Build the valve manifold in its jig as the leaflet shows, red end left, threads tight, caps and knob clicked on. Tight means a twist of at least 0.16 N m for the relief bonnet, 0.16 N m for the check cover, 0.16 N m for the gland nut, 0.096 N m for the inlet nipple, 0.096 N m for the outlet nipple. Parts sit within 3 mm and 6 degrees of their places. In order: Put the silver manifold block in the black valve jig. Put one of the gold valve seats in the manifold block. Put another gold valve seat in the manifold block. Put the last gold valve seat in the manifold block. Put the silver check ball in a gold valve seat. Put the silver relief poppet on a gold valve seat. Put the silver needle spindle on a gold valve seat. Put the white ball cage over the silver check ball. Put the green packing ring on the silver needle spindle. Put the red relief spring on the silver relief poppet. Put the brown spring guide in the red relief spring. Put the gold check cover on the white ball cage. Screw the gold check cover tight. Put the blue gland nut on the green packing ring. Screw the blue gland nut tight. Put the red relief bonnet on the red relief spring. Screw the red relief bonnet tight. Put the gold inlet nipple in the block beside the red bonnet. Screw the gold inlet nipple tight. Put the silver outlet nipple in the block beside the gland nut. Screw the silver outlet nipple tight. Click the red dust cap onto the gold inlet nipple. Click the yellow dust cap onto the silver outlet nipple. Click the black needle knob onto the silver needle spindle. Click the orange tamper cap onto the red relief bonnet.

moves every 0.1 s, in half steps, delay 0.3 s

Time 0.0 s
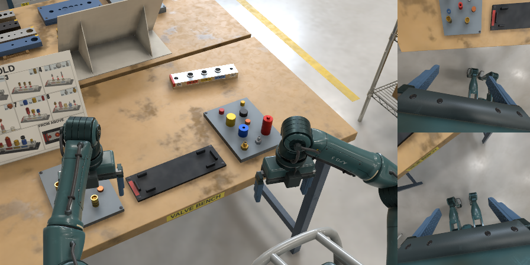C546 R560730420500600500598500521110e626709410 L446724411500600500598500521110e449692340

hold
L499500498
L497498495
L493496486504498503500
L488496475506496504500e490494467
L483496466506494504500e489494454
L482498460506492504500e487498446
L483502453508492503500e481504436
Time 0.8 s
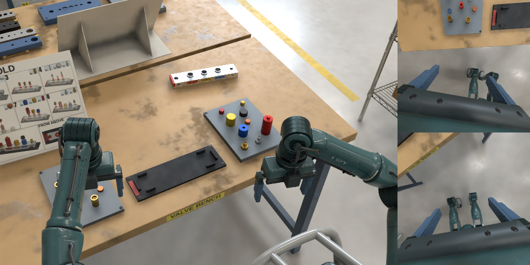C546 R560730420500600500598500521110e626709410 L445724408498600502597501523110e448691336

L485508447510494502500e480510427
L490514445512494501500e480516423
L498522445512496501500e479524421
L505530446513498498500e478532424
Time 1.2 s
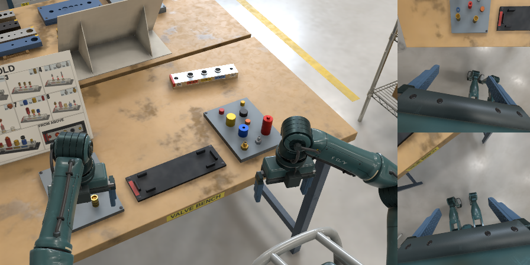C546 R560730420500600500598500521110e626709410 L441724398496600508596502528110e444692323

L515536453513500496500e479538430
L526540458513502494500e481544438
L536542464513506494500e481550447
L544542472513508494500e481552456
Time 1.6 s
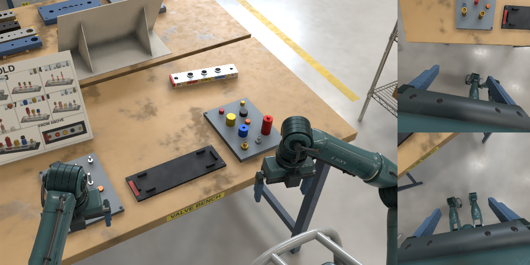C546 R560730420500600500598500521110e626709410 L442729388496598517596499529110e440699306

L549540478512510492500e483550466
L551536481510512493500e486546476
L549530487511512495500e487544482
L544526489509510496500e489536487
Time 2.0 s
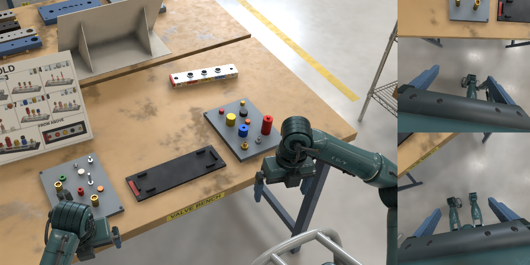C546 R560730420500600500598500521110e626709410 L451738382502596527597492524110e435710296

L538520492507508496500
L530514494505508497500
L518510496
L508504498
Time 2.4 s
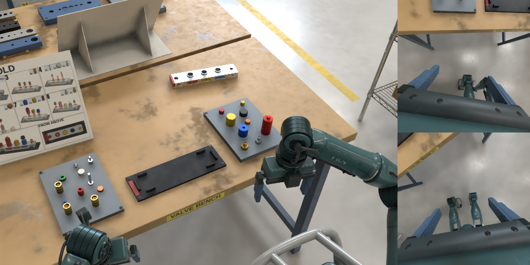C546 R560730420500600500598500521110e626709410 L461745379508594534598486515110e433718293

hold
hold
hold
hold
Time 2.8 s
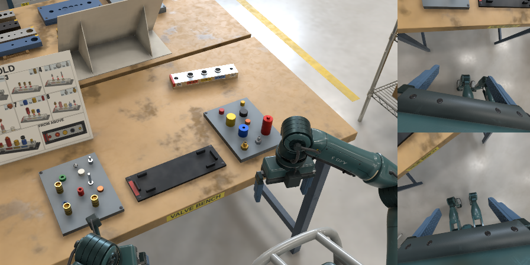C546 R560730420500600500598500521110e626709410 L464746378509593535598485512110e432720293

hold
L497502499500500496500
L496504500501498493500
L494504501500496491500
L496506502499496489500
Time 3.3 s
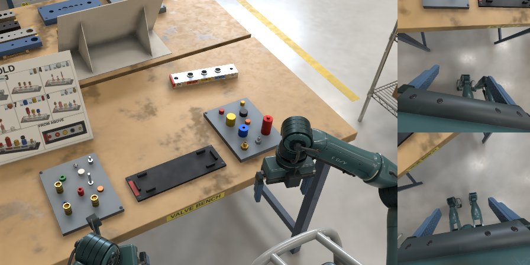C546 R560730420500600500598500521110e626709410 L464746378510593535598484512110e432721293

L497508504500498487500e490532507
L498510505499498485500e487542513
L500510509498498483500e486546521
L505512511498500483500e486546527
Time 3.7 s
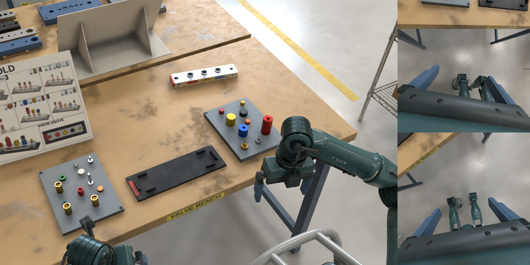C546 R560730420500600500598500521110e626709410 L463748379517592536596476515110e430727294

L509512513496502484500e487542533
L515512517494504483500e488540544
L521512521493506486500e488540553
Re502498499 L528508524492510488500e490532561
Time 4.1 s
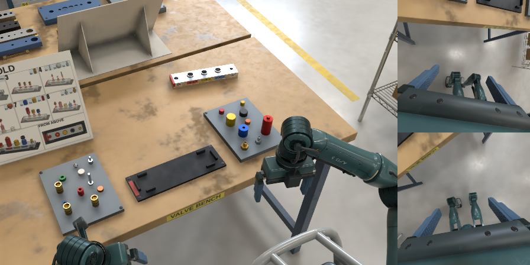C546 R560730420500600500598500521110e626709410 L465750381529589534592465515110e428736299

L533506526491512491500e493522566
Re499498498 L539502530490514494500e497512575
Re499498498 L541500529488516499500e500500576
Re499498498 L541496524489516505500e503490574
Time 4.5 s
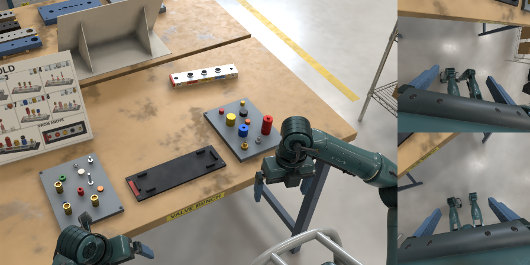C546 R560730420500600501598500521110e626709409 L471752387540588525590457510110e426743312

Re502498499 L540494523489514510500e509478572
L537494522489512514500e512472570
L532490520490512516500e516460564
L529488517491510518500e519452556
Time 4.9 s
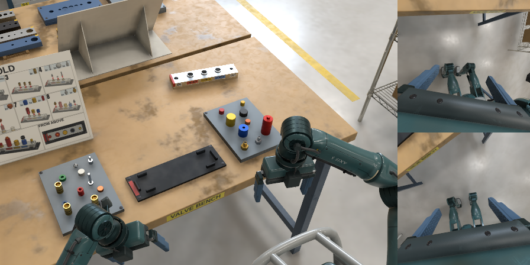C546 R560730420500600501598500521110e626708409 L479751391538591514592461505110e426741328

L525486514493508521500e519452548
L520486513494504523500e520452541
L514486511494502523500e520452532
L510486506495502521500e521452525
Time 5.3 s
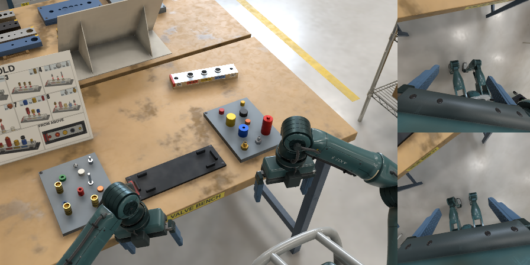C546 R560730420500600500598500521110e626708409 L486748396523597504597477500110e430732340

L507486505496500520500e520456519
L504488504497500517500e519462515
L502490504498500514500e514472511
L501492502499498512500e512476507
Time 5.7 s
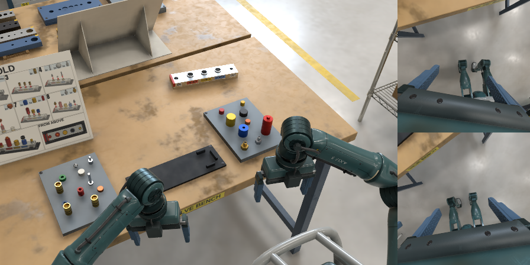C546 R560730420500600500598500521110e626708409 L488746397509600501600491500110e435722346

L501494502499498507500e508482503
hold
hold
hold
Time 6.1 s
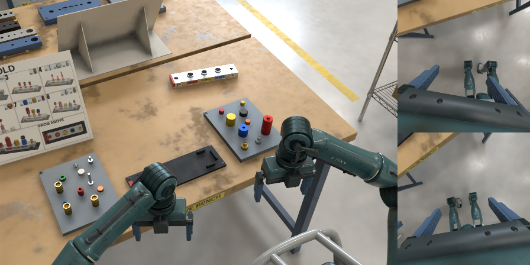C546 R560730420500600500598500521110e626708409 L488744398500600500600500501110e437716348

B502500501
B508498506
B518497512
B528495518
B537494523
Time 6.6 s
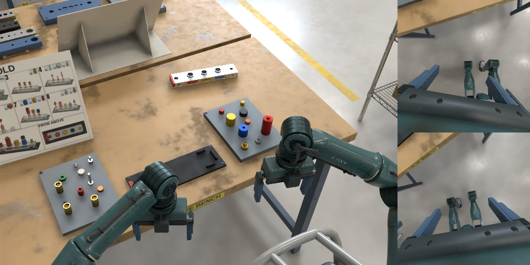C546 R560730420500600501598500522110e625708411 L488744398500600500600500501110e437716349

B544492529
B551492534
B557491538
B562490541
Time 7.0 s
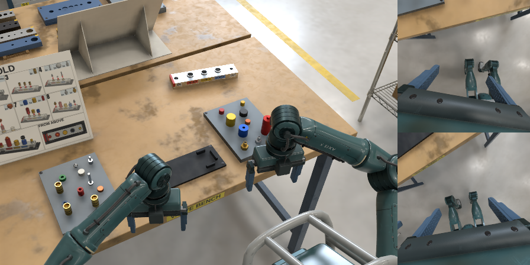C546 R553730433500600501596500527110e618708430 L483744407500600500600500507110e434716355

B565490543
B567490544
B568490545
B568490545
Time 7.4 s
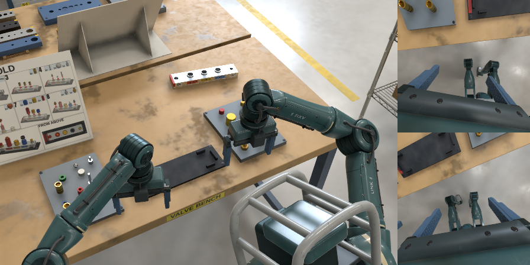C546 R537730457500600500592500538110e601708463 L471744422500600500598500518110e429716366

B566490544
B563490542
B558491538
B552492534
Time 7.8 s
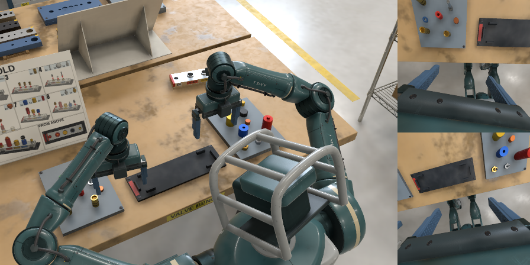C546 R513730485500600500585500552110e579708496 L452744441500600500594500533110e420716377

B546492530
B538493526
B530495520
B521497514
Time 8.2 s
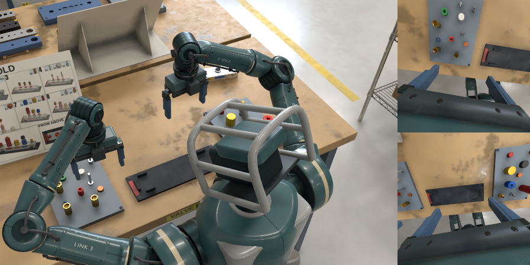C546 R495730501500600500580500560110e558708520 L439744451501600500591500542110e413716385

B511498508
hold
hold
hold
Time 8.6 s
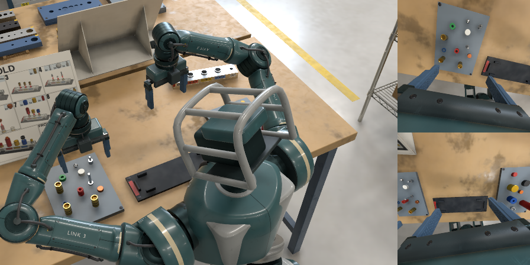C546 R484730509500600500577500564110e548708530 L431744456501600500588499547110e409716388

hold
hold
hold
R501506502
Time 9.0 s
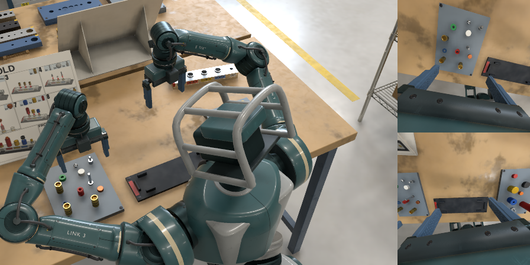C546 R484730509500600500577500564110e548708530 L431744456500600500588500547110e410716388

R503512505500504500500e512494501
R508522525500516500500e532486502
R517528547500530500472e549482505
R527528572500544500500e560480504
R531524590500554500500e562478498
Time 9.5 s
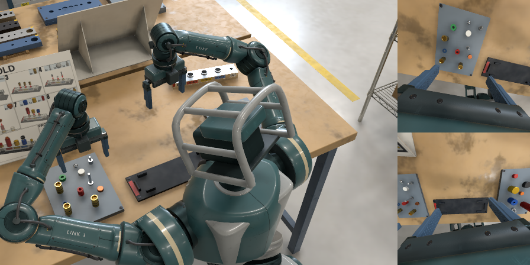C546 R486733512500600500581500558109e551707530 L431744456500600500588500547110e410716388

R534518597500560500500e554490500
R535514599501562502500e539504507
R535514599503562501500
R535514599500560500500
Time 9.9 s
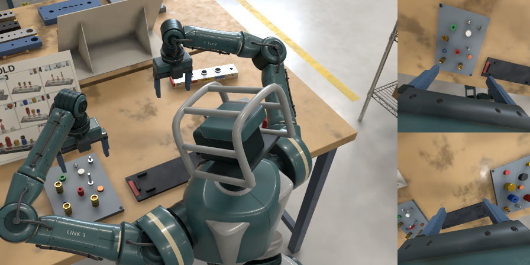C546 R491738529500600500596500526082e563704531 L431744456500600500588500547110e410716388

R535516599500560500500
R535516599502562499500
R534518597502560499500
R532520596502560499500
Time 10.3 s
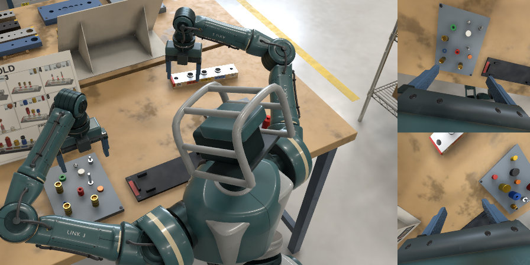C546 R500742553499600500597501475082e569707533 L431744456500600500588500547110e410716388

R534526597502560499500e494510505
R534530595501558502500e487512506
R533534593503558501500
R529544590502556499500
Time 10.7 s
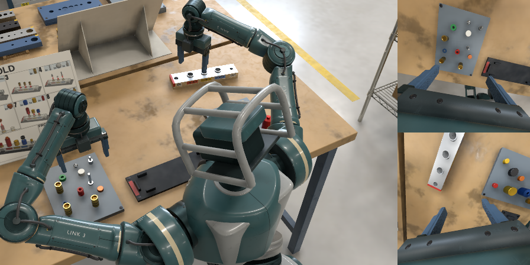C546 R507746571500600500579500439082e569710534 L431744456500600500588500547110e409716388

R527554582502550499500
R525564573503544501500
R518570554503534501500
R509568536500522500500
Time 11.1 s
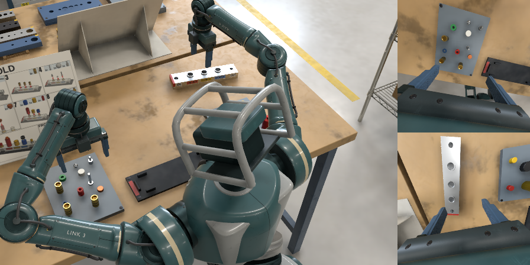C546 R514755590500600500547500412082e563716536 L431744456500600500588500547110e410716388

R503556519500510500500
R499540507
R501522502503502501500
R500510500
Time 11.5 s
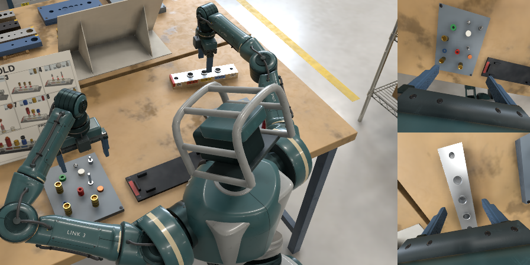C546 R516769599500600500530500405082e559723538 L431744456500600500588500547110e410716388

R500502500500500500500
hold
hold
hold
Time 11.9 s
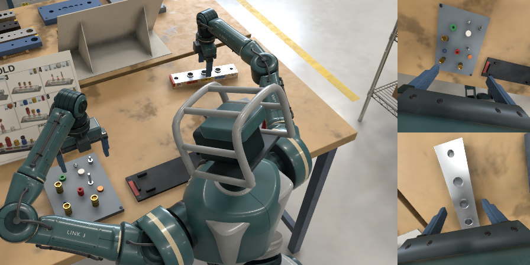C546 R517772599500600501529501404082e561724539 L431744456500600500588500547110e410716388

hold
R498502501
R498508501
R499518498
R499528498498498501500
R500536500
R498538501500500500500
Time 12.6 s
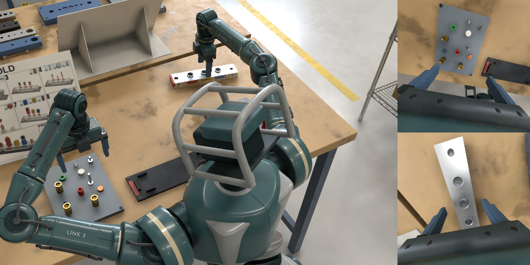C546 R516773599500600500530501405082e561725539 L431744456500600500588500547110e410716388

R500532500
R500524500
R500514500
R500506500
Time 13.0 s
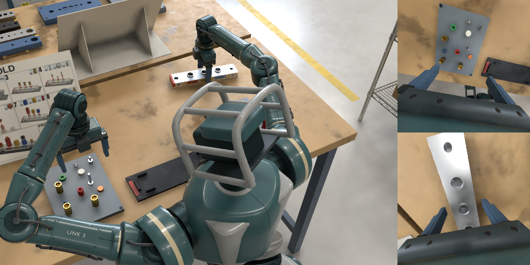C546 R516781599500600500530500405082e562728540 L431744456500600500588500547110e410716388

hold
hold
R500500500500500500460
R500500500500500500460
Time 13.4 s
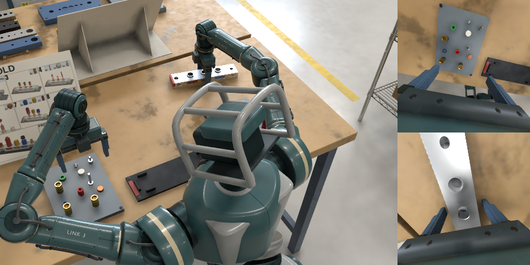C546 R516783599500600500530500405082e562729540 L431744456500600500588500547110e410716388

R500500500500500500460
R500500500500500500460
R500500500500500500460
R500500500500500500490
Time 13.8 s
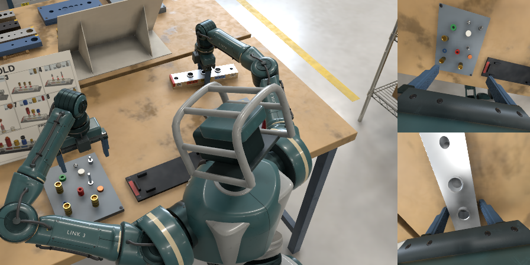C546 R516783599500600500530500405062e562729540 L431744456500600500588500547110e410716388

R500500500500500500490
R500500500500500500490
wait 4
R500494500
R500486496
R497466481
R491444460500498500500
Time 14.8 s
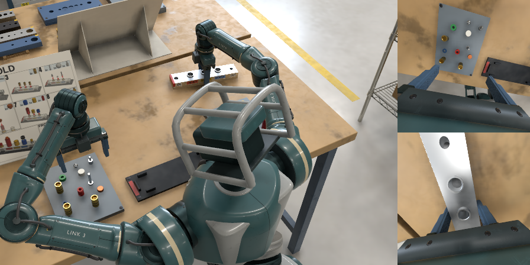C546 R516783599500600500530500405056e562729540 L431744456500600500588500547110e409716388

R484436432501496502500e547452490
R482438409500494500500e553456489
R481448398500494500500e548466489
R479456394500494500500e539474489
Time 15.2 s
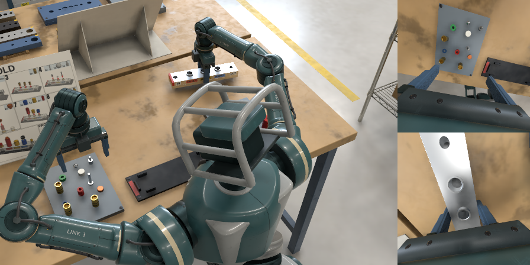C546 R514776591500600500531500405056e569723539 L431744456500600500588500547110e410716388

R480466392e530476489
R477470391498494501500e524480490
R476474389e513480491
R476476389500494500500e507482492
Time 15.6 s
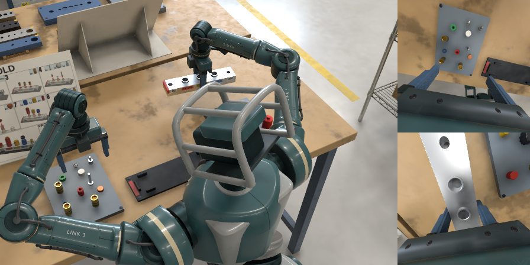C546 R510768569500600500535500406056e578717537 L431744456501600500588500547110e410716388

R476478389500494500500e498478492
R476480389500494500500e491476491
R476482389498494501500e482476491
R476484389498494501500e476476492
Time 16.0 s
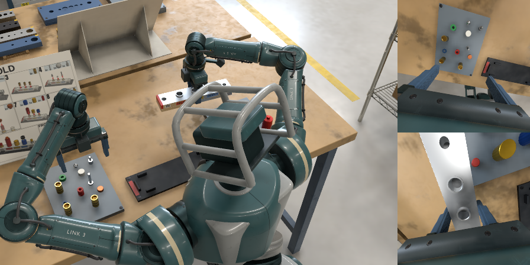C546 R506765545500600501538501408056e580713535 L431744456500600500588500547110e409716388

R476488389500494500500e469474491
R478492388500494500500e461472488
R476496389498494501500e453472485
R476498389498494501500e446470482
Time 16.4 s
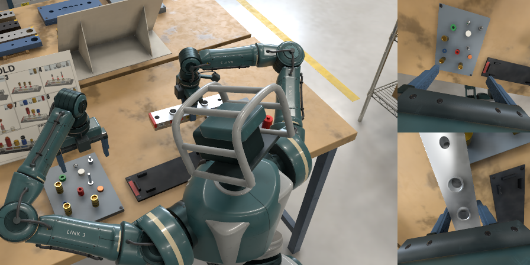C546 R501763521500600501542501409056e574708533 L431744456500600500588500547110e410716388

R477504391500494500500e439472481
R477510395501494502500e436476478
R480518410499494503500e438484479
R484524427498496501500e444492481
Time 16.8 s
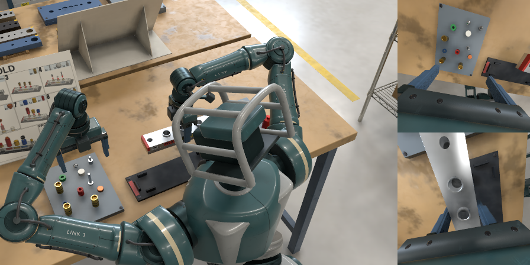C546 R497765498500600501545501411056e563702530 L431744456500600500588500547110e410716388

R489526454e458498487
R492524475498498501500e472504494
R496514491e488504499
R498502496e496504500
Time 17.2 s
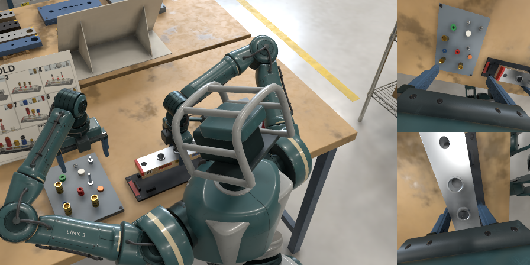C546 R493771483500600501548501412056e552700526 L431744456500600500588500547110e409716388

Re499500498
hold
hold
R500494500
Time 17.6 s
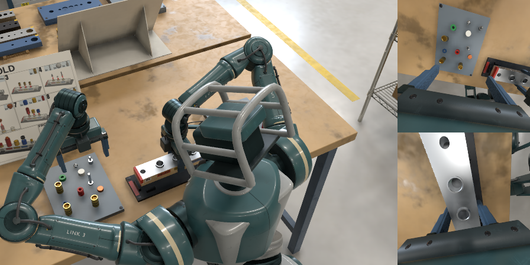C546 R493774482500600500548501412056e550701526 L431744456500600500588500547110e409716388

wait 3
R500494500
R500498500
R502506499
R504512498
R505516497499500498500
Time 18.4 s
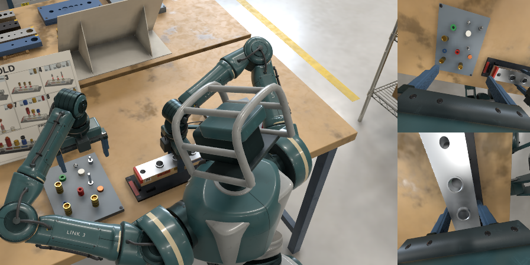C546 R493775482499600500548501412056e550702527 L431744456500600500588500547110e409716388

R504518498
R500514500
R500508500
R500502500
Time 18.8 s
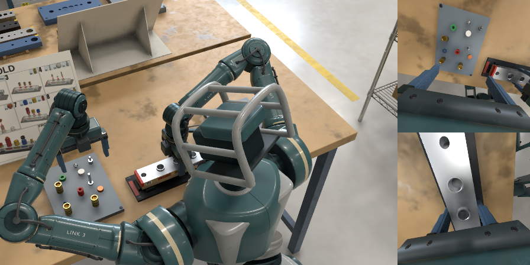C546 R493780482500600500548500412056e549703527 L431744456500600500588500547110e409716388

hold
hold
R502502499500500500522
hold
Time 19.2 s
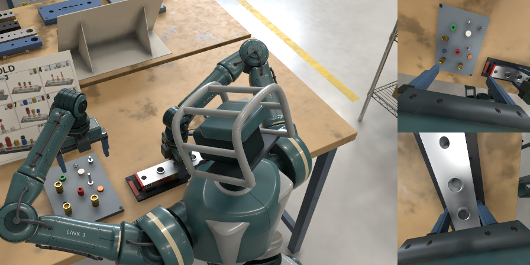C546 R493781482500600500548500412056e548704528 L431744456500600500588500547110e409716388

hold
hold
hold
R500500500
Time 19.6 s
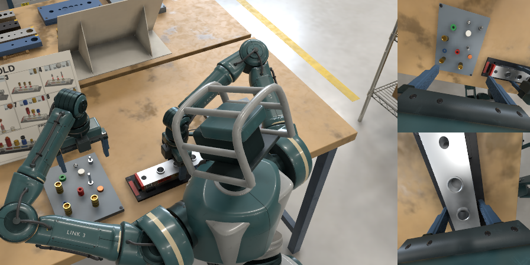C546 R493781481500600500548500412076e548704528 L431744456500600500588500547110e409716388

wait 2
R500494500 L500502500
R500484500 L500504500e502494495
R500462500 L501514497e504494489
R504440503e524474490 L503522496500500500460e502498486
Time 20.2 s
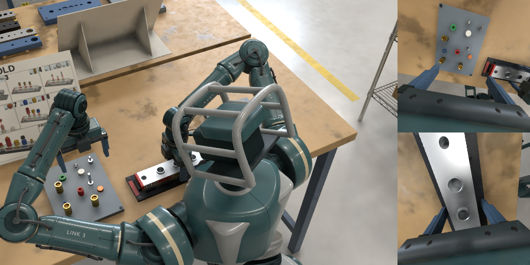C546 R493781481500600500548500412078e548704528 L431744456500600500588500547110e409716388

R513420513500494500500e544472494 L504528489500500500460
R526412530500488500470e562480503 L507530483501500502460
R543422546500482500500 L510532479501500502460
R553436558499476498500 L510532479500500500460
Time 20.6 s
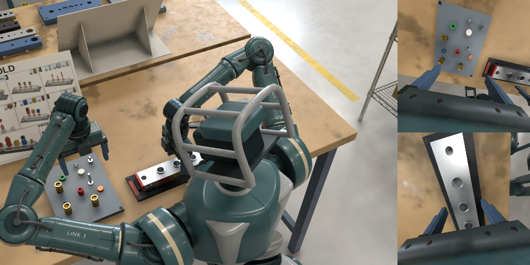C546 R495769483500600500550500413078e554700526 L432748454500600500588500547095e410716385

R561448566499474498500 L508534480498500501460
R563458569500472500500 L507536483498500501466
R566468570502472499500e585530509 L507538488
R567474572501472497500e580532505 L505538491
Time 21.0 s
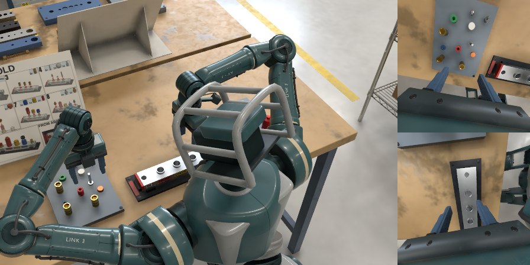C546 R507753496499600500565500424048e571702530 L434756450499600500588501547055e409719381

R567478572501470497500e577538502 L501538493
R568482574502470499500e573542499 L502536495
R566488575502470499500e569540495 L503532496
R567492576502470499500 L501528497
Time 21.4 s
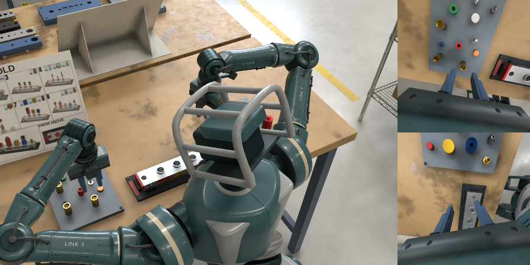C546 R520748509500600500578500438048e590709531 L435764448499600500588501547034e408723378

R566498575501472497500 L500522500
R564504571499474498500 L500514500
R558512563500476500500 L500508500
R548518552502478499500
